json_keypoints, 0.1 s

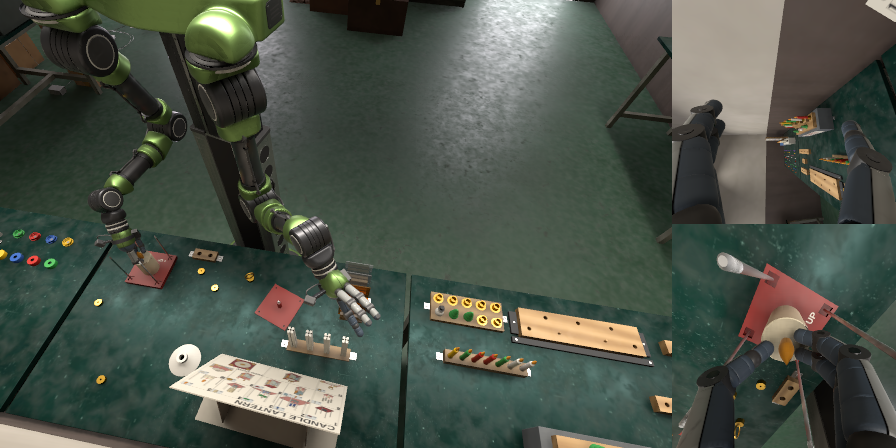R 322 -151 116, 0 0 -100, -68 -73 0, 22, tips 0 -20 145, 12 19 146, -12 19 146. L 339 664 411, 49 86 -14, -7 -12 -99, 126, tips 0 75 145, 12 -74 147, -12 -74 147. Base. Camera 618 694 1176, -54 -21 -81, -40 92 3
{"right": {"points": [321.9, -150.6, 235.5, 336.4, -135.2, 115.6, 307.9, -165.8, 115.5], "thumb": [0.0, -19.9, 145.0], "index": [11.5, 19.1, 146.2], "middle": [-11.5, 18.9, 146.1]}, "left": {"points": [279.6, 561.0, 428.1, 333.3, 655.2, 338.6, 344.2, 672.9, 483.2], "thumb": [0.0, 75.2, 145.4], "index": [11.5, -74.1, 146.5], "middle": [-11.5, -74.1, 146.5]}, "base": [0.0, 0.0, 0.000]}

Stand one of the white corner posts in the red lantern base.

{"right": {"points": [321.0, -149.9, 239.3, 335.7, -134.5, 119.3, 307.0, -165.3, 119.2], "index": [11.5, 19.5, 145.9], "middle": [-11.5, 18.7, 146.1]}, "left": {"points": [279.5, 561.1, 428.0, 333.2, 655.2, 338.5, 344.1, 673.0, 483.1]}, "base": [0.1, -0.1, 0.000]}
